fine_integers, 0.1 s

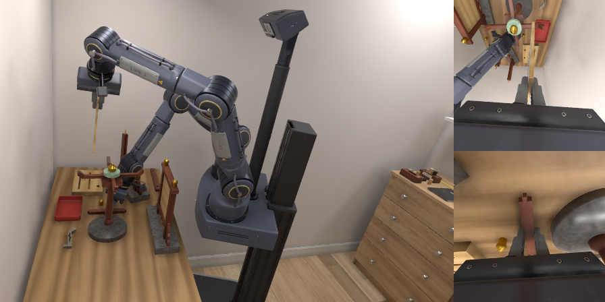R 521 63 16, 31 14 -94, -38 93 1, 17. L 525 211 502, 21 -46 -86, 93 36 3, 5. Base. Camera 169 1124 817, -6 -92 -39, -98 -2 20
52122,6283,1564,-5371,27494,1059,1673,52530,21115,50203,15205,21870,-3699,519,0,0,0

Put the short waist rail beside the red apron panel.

52151,6282,1979,-5365,27474,1069,26,52531,21112,50221,15204,21867,-3699,17,-11,4,0
